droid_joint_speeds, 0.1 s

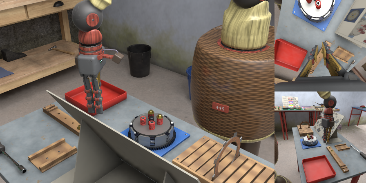R joints 28 21 34 88 0 37 41, 538 -271 102, 0 0 -100, 94 35 0, 16. Torso joints 269. Camera 1154 331 620, -71 -51 -49, -57 82 -3

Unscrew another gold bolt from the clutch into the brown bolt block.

[-0.19, -0.37, 0.12, 0.42, 0.03, -0.11, 2.24, 0.88, 0.000]
